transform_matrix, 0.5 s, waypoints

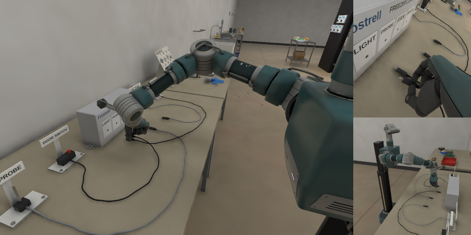R 614 -155 38, 20 2 -98, 7 -100 0, 0, tips 18 37 105, 19 57 107, 7 43 66, -10 40 59, -21 40 53. Base. Camera 258 410 478, 26 -85 -46, -95 -31 3
matrix: 0.977 0.067 0.201 0.614 0.065 -0.998 0.017 -0.155 0.201 -0.004 -0.980 0.038; gripper: 0.000; thumb: 0.018 0.037 0.105; index: 0.019 0.057 0.107; middle: 0.007 0.043 0.066; ring: -0.010 0.040 0.059; little: -0.021 0.040 0.053
base: 0.000 0.000 0.000

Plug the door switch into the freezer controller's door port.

matrix: 0.979 0.031 0.202 0.632 0.030 -1.000 0.008 -0.273 0.202 -0.002 -0.979 0.042; thumb: 0.021 0.061 0.086; index: 0.025 0.030 0.086; middle: 0.007 0.044 0.063; ring: -0.010 0.041 0.057; little: -0.021 0.041 0.052
